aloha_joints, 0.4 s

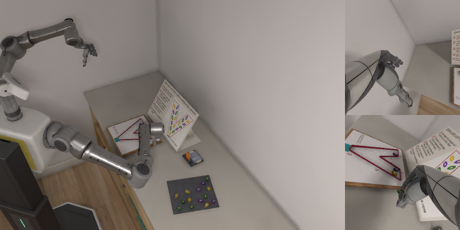R joints -5 67 -6 111 65 -55 4, 506 -518 73, -7 1 -100, 95 30 -7, 2, tips 17 37 122, 19 62 124, 7 48 73, -11 44 66. L joints 109 34 -70 72 -103 87 -119, 672 -53 492, 0 0 -100, -100 0 0, 104, tips 9 10 133, 25 -112 135, 6 -113 135, -11 -113 131. Torso joints 773. Base. Camera -747 -995 1547, 70 20 -68, 29 -96 1
[1.911, 0.596, -1.222, 1.254, -1.800, 1.515, -2.074, 1.00, 0.009, 0.010, 0.133, 0.025, -0.112, 0.135, 0.006, -0.113, 0.135, -0.011, -0.113, 0.131, -0.088, 1.173, -0.101, 1.942, 1.127, -0.963, 0.065, 0.02, 0.017, 0.037, 0.122, 0.019, 0.062, 0.124, 0.007, 0.048, 0.073, -0.011, 0.044, 0.066, 0.773, 0.000, 0.000, 0.000]

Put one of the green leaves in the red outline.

[1.911, 0.596, -1.221, 1.255, -1.799, 1.515, -2.073, 1.00, 0.009, 0.010, 0.133, 0.025, -0.112, 0.135, 0.006, -0.113, 0.135, -0.011, -0.113, 0.131, 0.177, 1.103, -0.289, 1.864, 1.283, -0.998, -0.275, 0.00, 0.017, 0.040, 0.121, 0.019, 0.059, 0.123, 0.007, 0.048, 0.073, -0.011, 0.045, 0.066, 0.773, 0.000, 0.000, 0.000]
